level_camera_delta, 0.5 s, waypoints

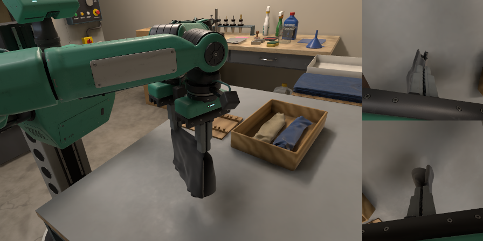R 32 302 434, -1 100 -1, -82 -1 -57, 3. L -32 300 535, 0 100 -1, 82 0 57, 2. Base. Camera 514, -3 48 88, 100 6 0

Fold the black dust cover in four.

R510478491500540499498 L548478511500540500498 B500500500
